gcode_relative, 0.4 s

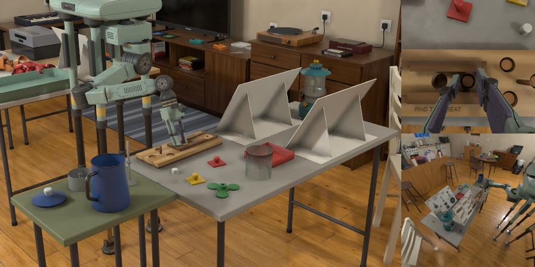R 692 -140 53, 39 0 -92, 1 -100 1, 32. Base. Camera 2292 -1525 920, -68 64 -37, 69 73 0

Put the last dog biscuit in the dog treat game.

G91 G1 X-0.2 Y-0.2 Z5.3 A0.1 B0.0 C-0.2 S32.0
